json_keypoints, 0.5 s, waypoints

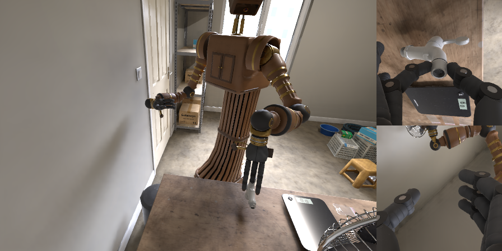R 504 -82 1068, -8 97 24, -100 -8 -1, 52, tips 0 -36 145, 23 34 147, 0 34 147, -23 34 146. L 508 553 996, 11 18 -98, -88 -44 -18, 17, tips 0 18 144, 23 -77 145, 0 -16 146, -23 -78 145. Camera 1022 770 1491, -55 -68 -49, -79 61 4
{"right": {"points": [513.6, -197.9, 1038.9, 539.8, -79.1, 1068.5, 468.1, -84.9, 1068.0], "thumb": [0.0, -35.5, 145.1], "index": [23.0, 33.7, 146.9], "middle": [0.0, 34.1, 147.1], "ring": [-23.0, 34.1, 146.4]}, "left": {"points": [494.4, 531.3, 1113.2, 491.6, 544.6, 992.5, 523.9, 560.8, 999.2], "thumb": [0.0, 18.1, 144.4], "index": [23.0, -77.2, 145.5], "middle": [0.0, -16.4, 146.1], "ring": [-23.0, -77.7, 144.9]}}

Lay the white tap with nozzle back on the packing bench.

{"right": {"points": [513.8, -198.0, 1039.5, 539.9, -79.1, 1069.2, 468.4, -84.9, 1068.6], "thumb": [0.0, -35.2, 145.0], "index": [23.0, 33.8, 146.9], "middle": [0.0, 34.2, 147.0], "ring": [-23.0, 34.1, 147.1]}, "left": {"points": [495.2, 526.2, 1104.2, 498.0, 548.2, 985.8, 517.2, 557.7, 990.0], "thumb": [0.0, 2.2, 138.1], "index": [23.0, -77.1, 145.5], "middle": [0.0, 7.9, 134.6], "ring": [-23.0, -77.8, 144.9]}}
